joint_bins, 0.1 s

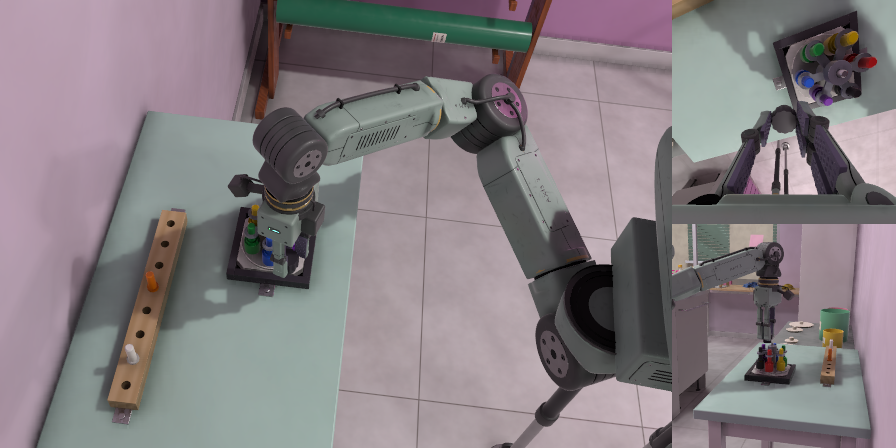R joints 61 109 -67 101 114 -108 -118, 668 -47 112, 0 0 -100, -24 -97 0, 31. Torso joints 545. Base. Camera 558 535 1054, 4 -57 -82, -98 -17 7

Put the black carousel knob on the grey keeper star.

129 132 126 116 127 126 107 47 128 128 128 128
